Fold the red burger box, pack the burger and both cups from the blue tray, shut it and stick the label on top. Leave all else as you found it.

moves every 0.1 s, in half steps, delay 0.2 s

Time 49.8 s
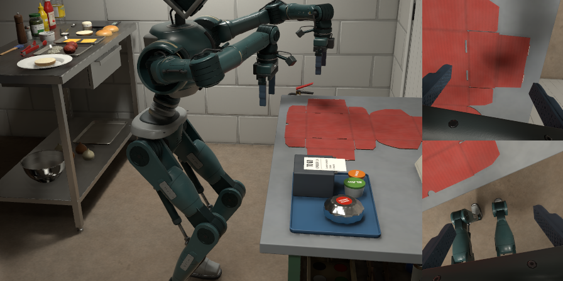C524 R541653669500600500466500406110e492608612 L600652743499600500534500594110e564607809

hold
R500494500 L500494500
R500482500e500482500 L500482500e500482500
R500464500e500464500 L500464500e500464500
R500452500e500454500 L500450500e500454500
R500446500e500452500 L500446500e500452498
R500450500e500454500 L500450500e500454498
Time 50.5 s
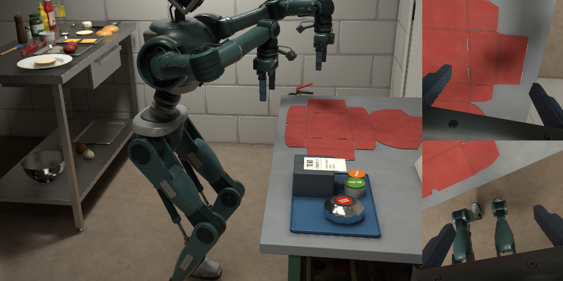C524 R541648669500600500466500406110e492604612 L600647743499600500534500594110e564604809

R500458500e500458500 L500458500e500458500
R500466500e500462500 L500466500e500460500
R500478500e500470498 L500478500e500468502
hold
hold
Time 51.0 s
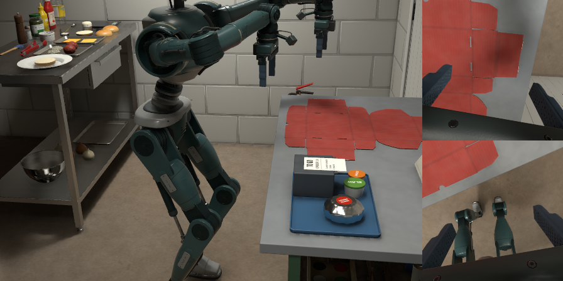C524 R541636669500600500466500406110e492593613 L600635743499600500534500594110e564592809

L500502500
hold
hold
B497498505
B488491518
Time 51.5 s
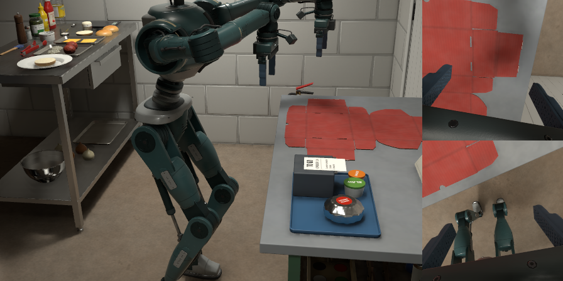C524 R541636669500600500466500406110e492591612 L600635743499600500534501594110e564590809

B477481535
B468474547
B466472550
B470476545
B480484532
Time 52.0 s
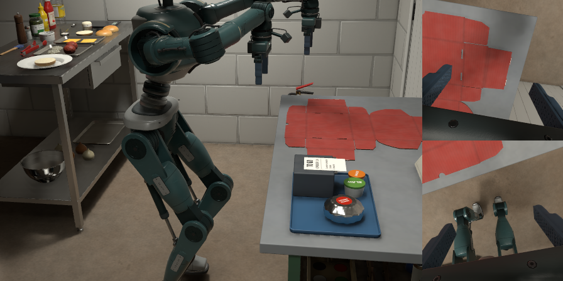C524 R535636673500600500476500403110e493591612 L586635753499600500524500597110e547590814

B492493514
hold
hold
hold
hold
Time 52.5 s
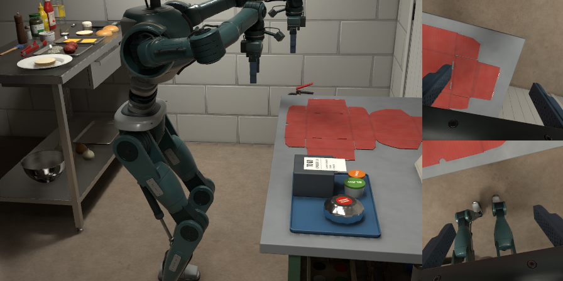C524 R531636676500600500484500401110e494591612 L576635760500600500516501599110e529590818

hold
hold
E497500
E480500
E454500
E434499
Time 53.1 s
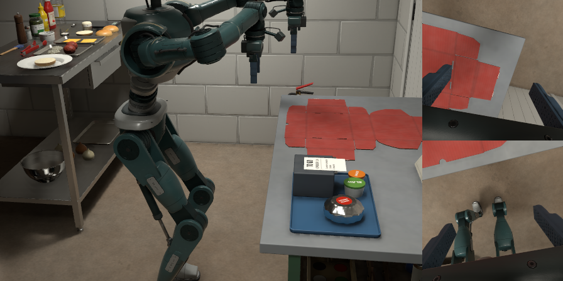C524 R531636676500600500484500401110e494591612 L576635760500600500516500599110e529590818

E433499
E454499
hold
hold
hold
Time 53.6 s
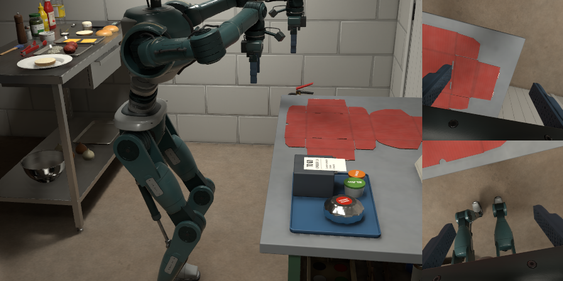C524 R531636676500600500484500401110e494591612 L576635760500600500516500599110e529590818

hold
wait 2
R540514481498502490484 L544528492498496484473
R581530461495504482469 L590554483498492467460
R600538449494506479500 L610570480498490460460
R599538450495506476462 L613568481497490458460
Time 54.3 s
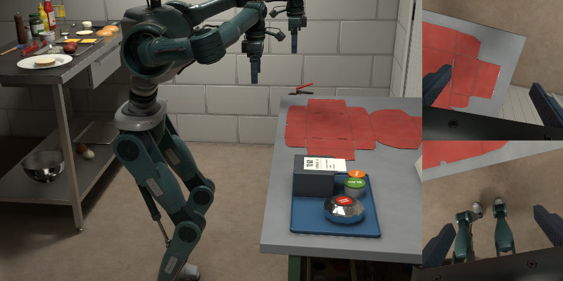C524 R534637675502600499483500401110e494592611 L579636759504600499515500599108e529591817

R597536450495506476500 L611566482494492457460
R599536450495506476464e508516503 L610566480496492456460
R601538451493504477500e512512508 L612568479497490458460
R599536452493504475466 L604562480496492461460
R599536452495506474500 L564540489496496474460
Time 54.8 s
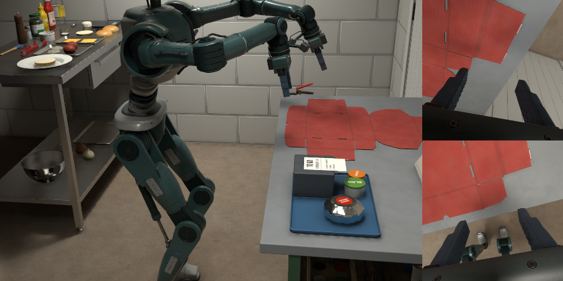C524 R560647662521598494478499402065e495597611 L608654754539592498507499600063e535600810

R599536452495506476469 L524512495499498487460
R599536450495506476500 L504500500500498496464
R599536452495504474471
R599538452495504474500
R592534454493504477500
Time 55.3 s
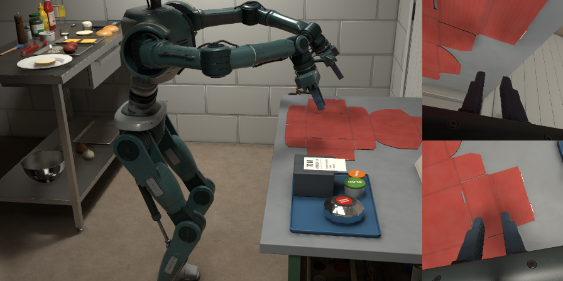C524 R586656649540591488473499404020e500603615 L622663751556583499502500600018e537606803

R558522472496504484500
R522508490
hold
R500498500
hold
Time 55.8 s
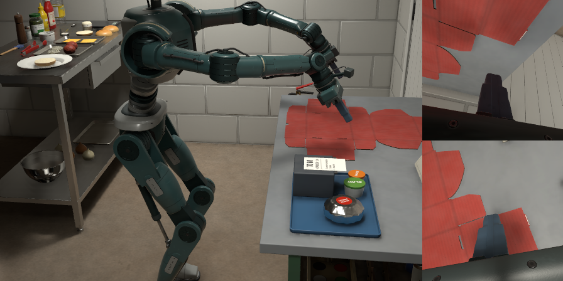C524 R604663640553583484470500405000e505609621 L622663751556583499502500600000e537606803

hold
R503498501
L502500499
hold
hold
hold
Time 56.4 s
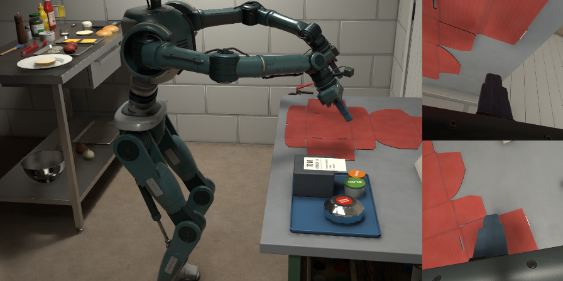C524 R604663640554583484470500405000e505609621 L622663751556583499502500600000e537606803

R521540492 L522538491500502494500
R541580484 L545576483500502489500
R549596482 L552594480499500487500
R541584484 L545582483498500488500
R525566488 L528564489498500490500
R514554492 L517550494
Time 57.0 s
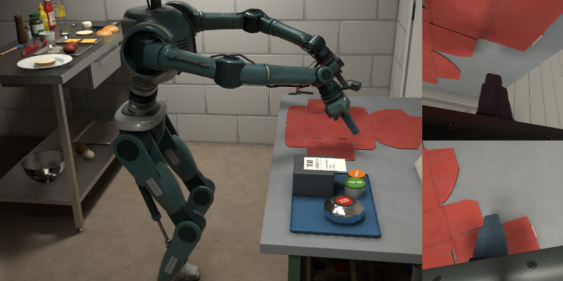C524 R611676638553583484470500405000e510616628 L629676749560580499503500600000e539614795

R507542495 L509542496
R500532500 L500534500
R486518503 L486518503
R474506505 L474506505
R468504506500500504500 L467502508501500504500
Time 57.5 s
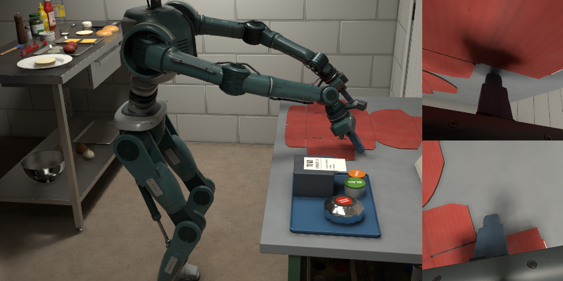C524 R615689636554583484470500404000e513624636 L634689747564577498503500600000e539623787

R462506508501500508500 L463504510501500508500
R447506514503500514500 L447504514500500517500
R434506518506500517500 L432504519500500522500
R427506521508500521500 L422506521501500525500
R424506520506500521500 L420506522502500527500e492478541
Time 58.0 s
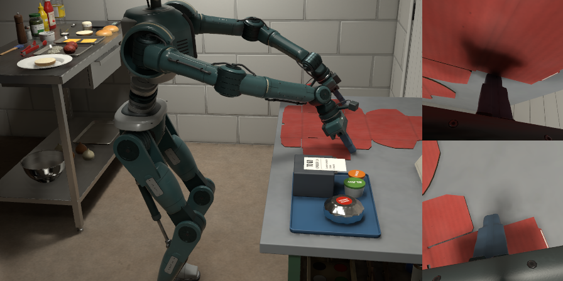C524 R606689638551585484470500404000e509622628 L625689749560580498503500600000e538620796

R426506519505500519500 L422506521501500525500
R426504519505500518500 L422506521500498523500
R424504520505498519500 L422506521500498523500
R427504521506498521500 L424506520501500525500
R442504516506500517500 L438504517501500521500
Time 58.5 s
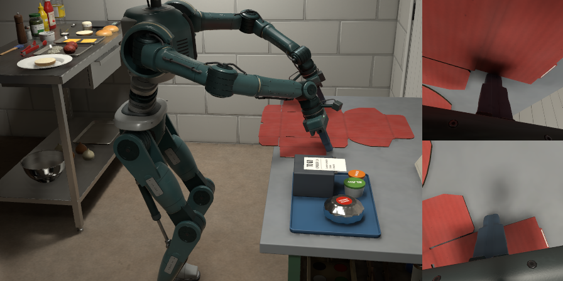C524 R588690643538592488470500405000e502618618 L605690754542591499502500600000e535615809

R459504511505500513500 L457504512501500515500
R479504506 L477504507501500508500
hold
hold
R498502501
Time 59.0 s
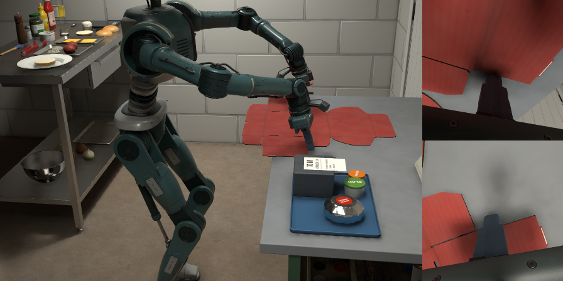C524 R575690646527596492471500404000e498617613 L591690758528596499502500600000e532614815

R499500503 L497500499
R503480507501500502500 L492478495501502502500
R506460521500498504537 L479456484501504502500
R503460559501494508500 L440454465502510499500
R496478596501488515540 L392474447502516499500
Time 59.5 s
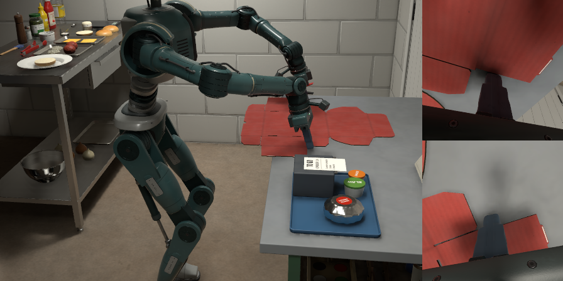C524 R575688647526596492471500404000e498617614 L590687757527596500503500600000e532613816

R494490620503486518540 L367486437503520501500
R494496624503486520540 L362486435503520501500e508486486
R492502614503488518540 L359486434504520500500
R492508597503490514540 L359486432504520500500
R496522562502494510540 L359488432503520501500
